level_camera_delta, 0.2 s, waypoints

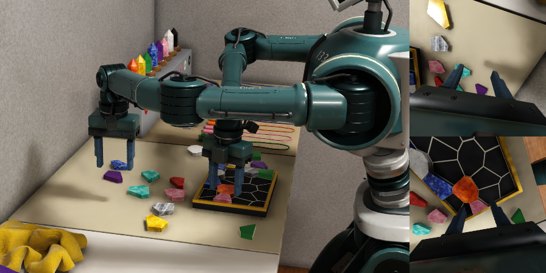R 70 660 1412, 0 100 0, 85 0 -53, 55. L -193 611 1424, 0 100 1, -99 0 17, 63. Base. Camera 715, 1 35 94, 100 -3 0

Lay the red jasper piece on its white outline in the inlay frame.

R509487531500513500500 L514503511500518500500
